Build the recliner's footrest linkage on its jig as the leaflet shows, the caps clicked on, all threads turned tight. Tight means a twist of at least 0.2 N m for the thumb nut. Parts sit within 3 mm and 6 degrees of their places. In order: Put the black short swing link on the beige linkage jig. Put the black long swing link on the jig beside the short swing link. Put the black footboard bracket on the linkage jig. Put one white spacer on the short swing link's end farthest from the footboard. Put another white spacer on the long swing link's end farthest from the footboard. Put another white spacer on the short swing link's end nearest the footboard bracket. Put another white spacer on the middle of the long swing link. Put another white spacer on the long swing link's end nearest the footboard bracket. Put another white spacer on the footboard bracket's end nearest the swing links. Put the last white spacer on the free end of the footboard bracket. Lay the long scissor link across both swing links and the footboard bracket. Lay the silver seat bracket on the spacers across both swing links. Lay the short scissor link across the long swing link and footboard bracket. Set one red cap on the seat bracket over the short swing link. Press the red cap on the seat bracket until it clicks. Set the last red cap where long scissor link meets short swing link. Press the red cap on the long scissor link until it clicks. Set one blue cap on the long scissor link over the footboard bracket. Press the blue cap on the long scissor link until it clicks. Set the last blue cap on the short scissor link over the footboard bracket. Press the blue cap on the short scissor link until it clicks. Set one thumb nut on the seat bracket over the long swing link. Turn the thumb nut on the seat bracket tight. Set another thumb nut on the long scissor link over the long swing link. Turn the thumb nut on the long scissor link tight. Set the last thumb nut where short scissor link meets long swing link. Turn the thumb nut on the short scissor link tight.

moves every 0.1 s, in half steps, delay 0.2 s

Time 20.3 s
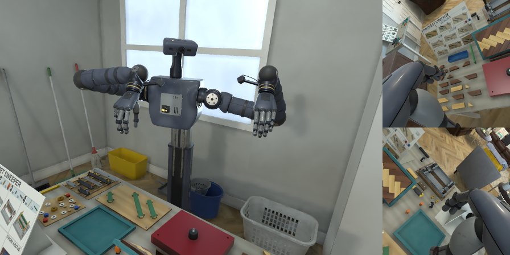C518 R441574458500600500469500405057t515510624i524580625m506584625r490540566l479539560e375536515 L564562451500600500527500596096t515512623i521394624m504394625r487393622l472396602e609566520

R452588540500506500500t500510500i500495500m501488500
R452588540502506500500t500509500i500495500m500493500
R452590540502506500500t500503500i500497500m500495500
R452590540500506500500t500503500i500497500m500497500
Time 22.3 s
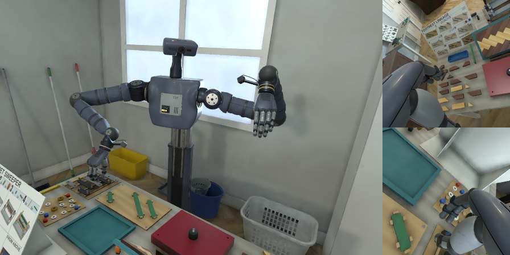C518 R393651497500600500452500412025t515527624i524567625m506567625r490540566l478539560e345568562 L564562451500600500527500596096t515512623i521394624m504394625r487393622l472396602e609566520

hold
hold
R500500502
hold
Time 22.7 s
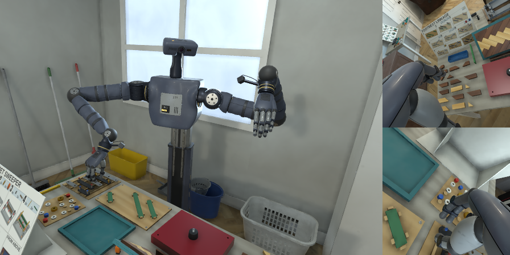C518 R391652498500600501450501413025t515527624i524567625m506567625r490540566l478539560e345562558 L564562451500600500527500596096t515512623i521394624m504394625r487393622l472396602e609567520

hold
hold
R502500500500500498500
R506504504502504494500
R510508512504510488500
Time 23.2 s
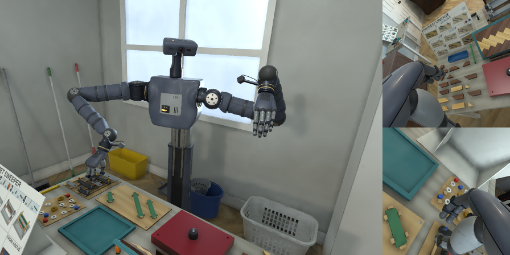C518 R390652498500600501450501413025t515527624i524567625m506567625r490540566l478539560e345562558 L564562451500600500527500596096t515512623i521394624m504394625r487393622l472396602e609566520

R516510516506514480500
R522512520508520472500e498498508
R528514524510528466500e498496506
R534514528512534460500e498498510
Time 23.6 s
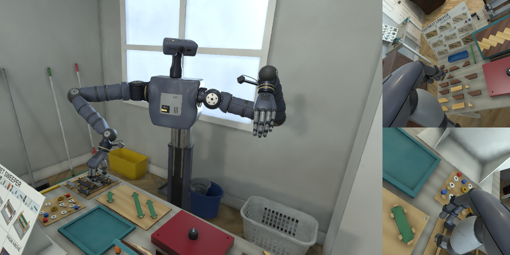C518 R394654501512599504444510418025t515527624i524567625m506567625r490540566l478539560e344563560 L564562451500600500527500596096t515512623i521394624m504394625r487393622l472396602e609567520

R540512532514542454500e500500510
R546508532516550450500e498500512
R550502530520556446500e496502518
R552494526524564442500e496500520
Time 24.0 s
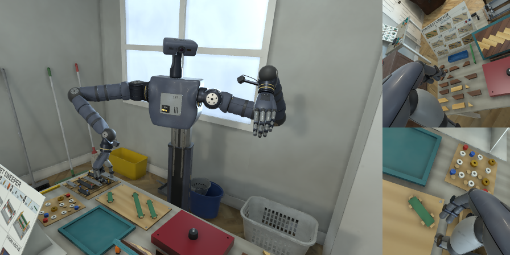C518 R403657508544590505430537439025t515527624i524567625m506567625r490540566l478539560e344562562 L564562451500600500527500596096t515512623i521394624m504394625r487393622l472396602e609567520

R552488520526572438500e498498518
R550480512528578436500e498498520
R546474502532586434500e496500524
R540468494537592432500e496498524
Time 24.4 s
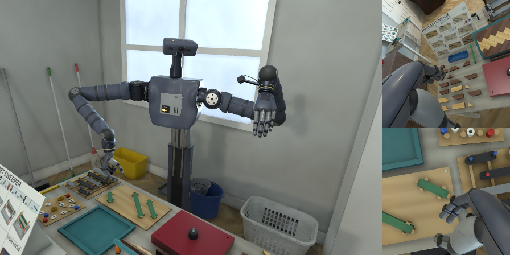C518 R417653512580558482440580493025t515527624i524567625m506567625r490540566l478539560e343562566 L564562451500600500527500596096t515512623i521394624m504394625r487393622l472396602e609567520

R528464484541596432500e498498522
R514462474545600430500e498500528
R502464468549604430500e498502530
R486468464551606428500e498496524
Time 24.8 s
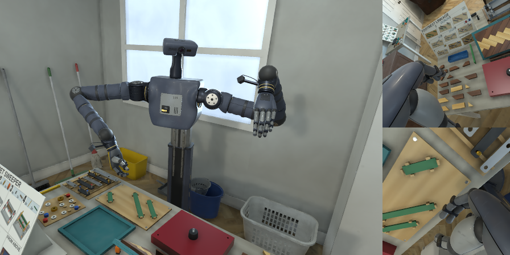C518 R423645507571530436502590544025t515527624i524567625m506567625r490540566l478539560e342562572 L564562451500600500527500596096t515512623i521394624m504394625r487393622l472396602e609566520

R472474464551606428500
R456480464551608428500
R448488468549608428500
R438496476547606428500
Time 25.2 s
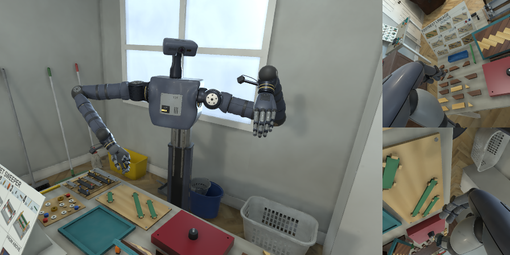C518 R415639498521536409579548537025t515527624i524567625m506567625r490540566l478539560e342562578 L564562451500600500527500596096t515512623i521394624m504394625r487393622l472396602e609566520

R430504483545604430500e500498528
R424512493543604432500e500492520
R424516501536602434500e500494522
R424522513532600438500e502498524
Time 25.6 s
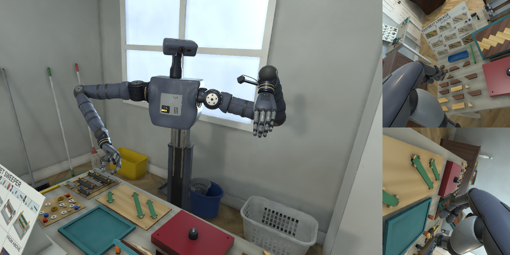C518 R399641495479567429595496469025t515527624i524567625m506567625r490540566l478539560e342561583 L564562451500600500527500596096t515512623i521394624m504394625r487393622l472396602e609566520

R426524523530596444500e502496522
R430524529526590450500
R436526536522586456500
R444526540520580460500
